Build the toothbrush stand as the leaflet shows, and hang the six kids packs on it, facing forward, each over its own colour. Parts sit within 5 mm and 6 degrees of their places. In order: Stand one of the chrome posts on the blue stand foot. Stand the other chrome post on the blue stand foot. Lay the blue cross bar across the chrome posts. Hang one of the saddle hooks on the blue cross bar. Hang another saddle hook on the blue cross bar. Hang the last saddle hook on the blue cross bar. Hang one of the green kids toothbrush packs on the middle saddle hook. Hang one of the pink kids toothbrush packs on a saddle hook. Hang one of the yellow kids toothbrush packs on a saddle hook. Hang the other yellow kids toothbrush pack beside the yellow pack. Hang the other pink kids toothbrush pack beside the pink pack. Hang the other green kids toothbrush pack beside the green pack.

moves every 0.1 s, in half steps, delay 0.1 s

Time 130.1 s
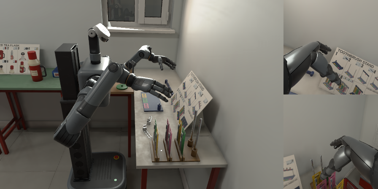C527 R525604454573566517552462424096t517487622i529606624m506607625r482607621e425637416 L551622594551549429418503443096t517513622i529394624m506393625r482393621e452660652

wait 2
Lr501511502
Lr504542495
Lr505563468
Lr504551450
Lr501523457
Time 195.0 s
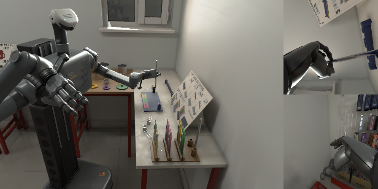C527 R455582390575566489521462410096t517487622i529606623m506607625r482607621e348615391 L533645622542513590413536535000t516466607i525445609m506455563r486457556e409635618

hold
L500510502
L500516502
L500520500
L502518500
L502518502
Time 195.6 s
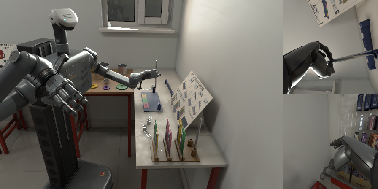C527 R455582390575566489521462410096t517487622i529606623m506607625r482607621e348615391 L533646622542513590413536535000t516466607i525445609m506455563r486457556e409636618

L500518502
L500518502
L500518502
L502518502
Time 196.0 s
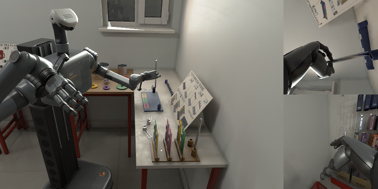C527 R455582390575566489521462410096t517487622i529606623m506607625r482607621e348615391 L533648622542513590413536535000t516466607i525445609m506455563r486457556e409636617

L502518500
L502518500
L500518502
L500518502
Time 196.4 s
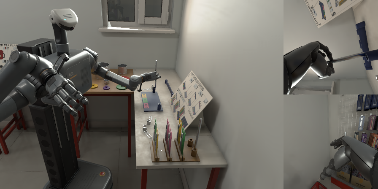C527 R455582390575566489521462410096t517487622i529606623m506607625r482607621e348615391 L533651622542513590413536535000t516466607i525445609m506455563r486457556e409637617

L500520502
L500520500
L500518500
L502518502
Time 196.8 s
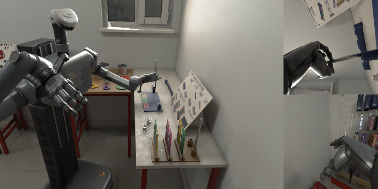C527 R455582390575566489521462410096t517487622i529606623m506607625r482607621e348615391 L533653622542513590413536535000t516466607i525445609m506455563r486457556e409638616

L502518502
L500514502
hold
hold
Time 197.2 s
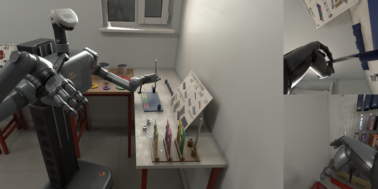C527 R455582390575566489521462410096t517487622i529606623m506607625r482607621e348615391 L533655622542513590413536535000t516466607i525445609m506455563r486457556e409638616

hold
L502502502
hold
hold
L500502500
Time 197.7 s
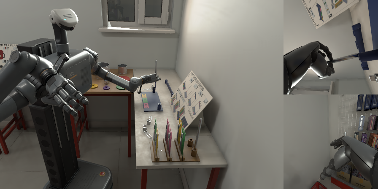C527 R455582390575566489521462410096t517487622i529606623m506607625r482607621e348615391 L533655622542513590413535535000t516466607i525445609m506455563r486457556e409638616

hold
L500500500
hold
hold
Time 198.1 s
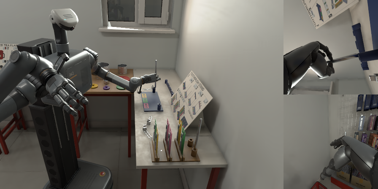C527 R455582390575566489521462410096t517487622i529606623m506607625r482607621e348614391 L533655622542513590413535535000t517466607i525445609m506455563r486457556e409638616

hold
Lt502495499i499507495
Lt501498499i500503498
Lt500501500i500499500
Lt500501500
Lt500502500i500498500
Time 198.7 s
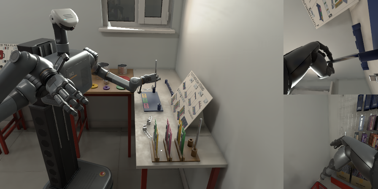C527 R455582390575566489521462410096t517487622i529606623m506607625r482607621e348614391 L533655622542513590413535535000t516467607i525445609m506455563r486457556e409638616

Lt500503500i500497500
Lt501506500i501492500m500501503r500501503
Lt500510501i501488500m500500506r500502506
Lt501507500m500500506r500503507
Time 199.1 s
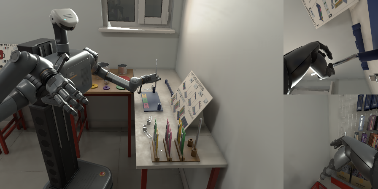C527 R455582390575566489521462410096t517487622i529606623m506607625r482607621e348614391 L533655622542513590413535535006t517470607i525441609m506455564r486458557e409638616

Lt500503500m500500506r500501506
Lm500501505r500500504
Lm500501504r500500503
hold
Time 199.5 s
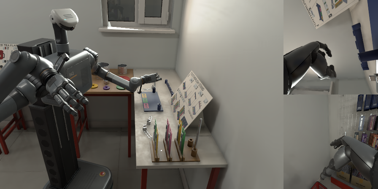C527 R455582390575566489521462410096t517487622i529606623m506607625r482607621e348615391 L533655622542513590413535535017t517477608i526431609m506456572r487460565e409638616

hold
Lm500500501
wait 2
L491504482
L483508465
L480506457
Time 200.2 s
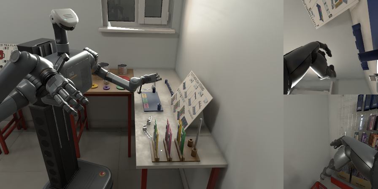C527 R455582390575566489521462410096t517487622i529606623m506607625r482607621e348615391 L532655621542513590413535535016t517476608i526431609m506456575r487460566e409639615

L480502457
L481502463
L487500471
L493500484
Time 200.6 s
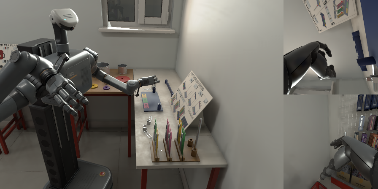C527 R455582390575566489521462410096t517487622i529606623m506607625r482607621e348614391 L528656612542513590413535535016t517476608i526431609m506456575r487460566e407641613

hold
L500500500
hold
L500498500
L500482500
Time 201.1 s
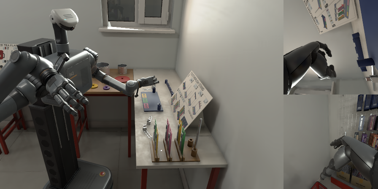C527 R455582390575566489521462410096t517487622i529606623m506607625r482607621e348614391 L527656610542513590413535535016t517476608i526431609m506456575r487460566e406642612

L500464500e502488510
L500454498
L500456498
L502462500
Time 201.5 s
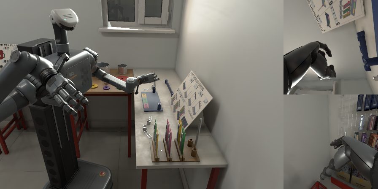C527 R455582390575566489521462410096t517487622i529606623m506607625r482607621e348615391 L527648610542513590413535535016t517476608i526431609m506456575r487460566e406640614

L502474500
L500486500
hold
hold
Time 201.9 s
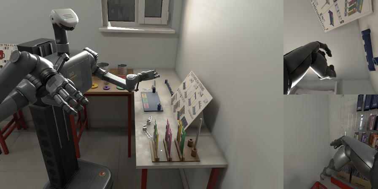C527 R455582390575566489521462410096t517487622i529606623m506607625r482607621e348615391 L527643610542513590413535535016t517476608i526431609m506456575r487460566e406639614

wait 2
L502500498 B500500501
R502500502 B501500502
R504500502 L500500498 B501500504
R506500502500498500500 L500500498500502500500 B501500505
R506500502 L500500496 B501500507
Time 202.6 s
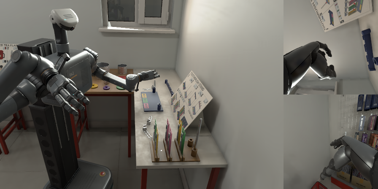C527 R456582390575566490521462410096t517487622i529606623m506607625r482607621e349614390 L527643610541513590413535535016t517476608i526431609m506456575r487460566e406640614

R504500502 L500500494500502500500 B502500507
R504500502 L502500490 B502500508
R504500502 L506500488500502500500 B503500509
R504500502500498500500 L507500486500504500500 B503500510
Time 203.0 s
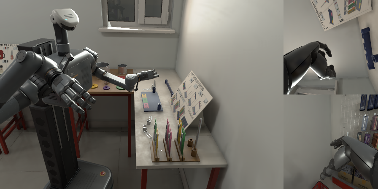C527 R460582392575566492524462411096t517487622i529606623m506607625r482607621e353613389 L526643611541513590413535534016t517476608i526431609m506456575r487460566e405640615

R504500502 L507500484500504500500 B503500511
R504500502 L507500482500504500500 B503500512
R504500504 L507500482500504500500 B503500513
R504500504500498500500 L509500480500506500500 B504500514
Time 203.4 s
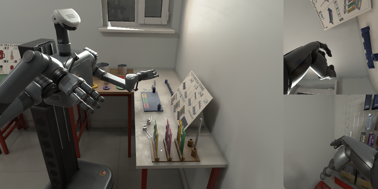C527 R466582395575566495527462412096t517487622i529606623m506607625r482607621e358613387 L525643612540513591413535534016t517476608i526431609m506456575r487460566e404641614

L511500478500506500500e512498502 B504500515
R504500502 L511500476500506500500e514500503 B504500516
R504500502 L511502474500506502500e514504501 B504500517
R502498502 L511500474500506500500e514506499 B505500518
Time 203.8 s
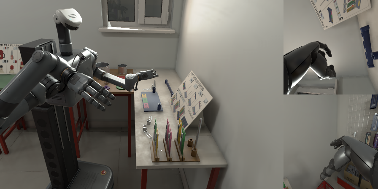C527 R473582399575566499532462413096t517487622i529606623m506607625r482607621e366612385 L525643613540513591413535533016t517476608i526431609m506456575r487460566e403641615

R502498502 L513500472500506500500 B505500518
R504500502500498500500 L515502471500506500500 B505500519
L515500469500508500500 B505500520
R502500502 L515500467500508500500 B506500521
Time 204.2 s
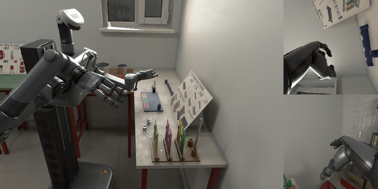C527 R482582404575566504537462415096t517487622i529606623m506607625r482607621e375612383 L524643614539513591412535532016t517476608i526431609m506456575r487460566e403643615

L515498467500508500500 B506500521
R504500502 L517502465500508500500 B506500521
L517500463500508500500 B506500522
R502500502 L517500463498508500500 B506500523
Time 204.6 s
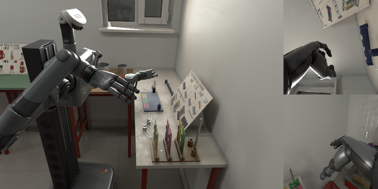C527 R491582410575566509543462418096t517487622i529606623m506607625r482607621e386611382 L523643614538513591412535532016t517476608i526431609m506456575r487460566e402645614

R502500502500498500500 L517498463498510500500e518502501 B506500524
L517500463500510500500 B506500524
R500500502 L520500461500510500500 B506500524
L522502459500510500500 B507500524
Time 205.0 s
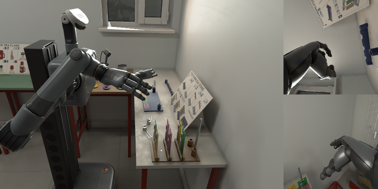C527 R501582417574566515549462422096t517487622i529606623m506607625r482607621e398611382 L523643615538513592412536531016t517476608i526431609m506456575r487460566e401646614

L522502459500510500500 B507500524
R502500500 L522500459500510502500 B507500525
R502500502 L520500459500510502500 B506500525
L520500459500510500500e522506499 B507500525
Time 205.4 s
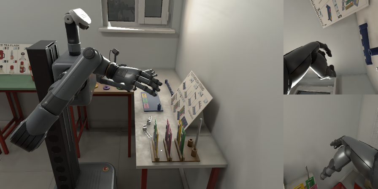C527 R511582425573566520555462426096t517487622i529606623m506607625r482607621e410611382 L523643615538513592412535531016t517476608i526431609m506456575r487460566e401649613

L520502459500510500500e522506499 B507500525
L524500457500510500500e522508497 B507500525
L524500457500510500500e522510495 B506500525
L522500457500510500500e520508495 B506500525
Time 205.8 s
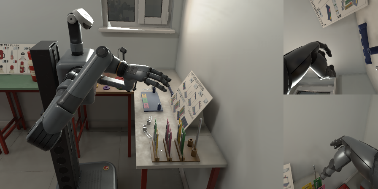C527 R519582435571566526561462430096t517487622i529606623m506607625r482607621e423611383 L522644615538513592412535531016t517476608i526431609m506456575r487460566e400651612

L520500457500510500500 B507500525
L520500459500510500500 B507500525
L524502457500510500500 B507500524
R500500498 L524500457500510500500 B506500524
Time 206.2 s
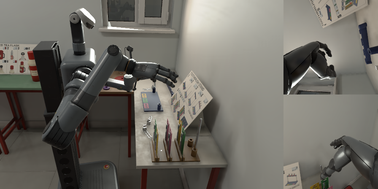C527 R527582444569566531566462435096t517487622i529606623m506607625r482607621e435611386 L522643615537513592412535531016t517476608i526431609m506456575r487460566e400653611

L522498459498510500500 B506500523
L520500459498510500500 B506500523
R498500498 L520500461500510500500 B506500522
L522502461500510500500e520504501 B506500522
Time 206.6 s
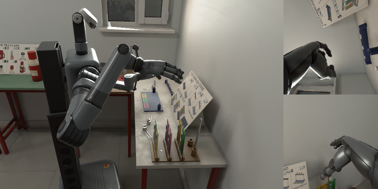C527 R534582453566566536570462440096t517487622i529606623m506607625r482607621e446611389 L522643615537513592412535531016t517476608i526431609m506456575r487460566e400655609

L521500463500510500500 B506500521
R498498498 L519500463500510500500 B506500521
R498498498500502500500 L517500463500508500500 B505500520
R498500498 L517500465500508500500 B505500520
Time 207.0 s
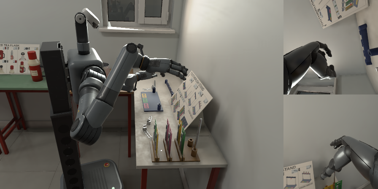C527 R540582462564566540574462444096t517487622i529606623m506607625r482607621e456611392 L523644614538513591412535532016t517476608i526431609m506456575r487460566e400656609

R498500498 L517500467500508500500 B505500519
R498500498 L517500467500508500500 B505500518
R498500496 L519500467500508500500 B505500517
L517500469500508500500 B505500516
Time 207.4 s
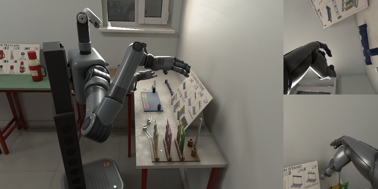C527 R544582470562566543577462448096t517487622i529606623m506607625r482607621e464612396 L523643614538513592412535532016t517476608i526431609m506456575r487460566e400658607

R500500496500502500500 L515500471500508500500 B504500515
R498500496 L515500473500508500500 B503500514
L513500474500506500500e514500501 B503500513
R498500496 L513500476500506500500e514500501 B504500512
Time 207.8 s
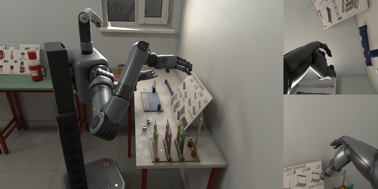C527 R547582476560566545579462451096t517487622i529606623m506607625r482607621e471612399 L523643613539513591412535533016t517476608i526431609m506456575r487460566e400659606

R500500496 L513500478498506500500e512502498 B504500511
R500500496 L513500478e512502498 B503500510
R498498496500502500500 L511500480500504500500e510502496 B502500510
R496498496 L509500482500504500500 B502500509
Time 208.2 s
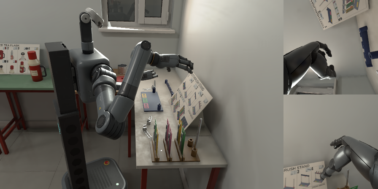C527 R550582480558566548580462454096t517487622i529606623m506607625r482607621e475613402 L524643613539514591412535533016t517476608i526431609m506456575r487460566e401659606

R498500496 L507500484500504500500 B502500507
R500500496 L509500486500504500500 B502500505
R500500494500502500500 L508500488500504500500 B501500505
R498500494 L506498490 B501500504
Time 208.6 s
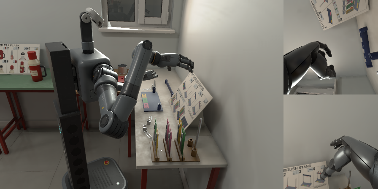C527 R551582483558566548581462455096t517487622i529606623m506607625r482607621e478613404 L525644612540513591413535533016t517476608i526431609m506456575r487460566e402660605

L504498492500502500500 B501500503
R498500496 L504500494
R500500494 L504502494500502500500
R498500494500502500500 L504500494
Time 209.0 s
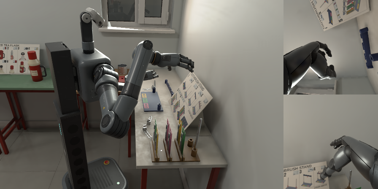C527 R551582483558566548581462455096t517487622i529606623m506607625r482607621e478614404 L525643611540513590413535534016t517476608i526431609m506456575r487460566e402660605

R498500496
hold
L500500500
hold
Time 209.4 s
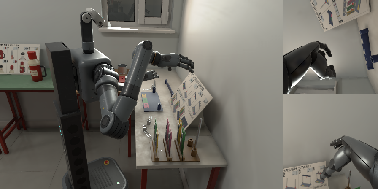C527 R551582482558566548580462454096t517487622i529606623m506607625r482607621e478615404 L526643611541513590413535534016t517476608i526431609m506456575r487460566e403660605

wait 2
Lt500501502i500498503m500500502
Lt500508509i501489511m500497515
Lt500521515i502475515m500484535
Lt500530512i503469510m500453545
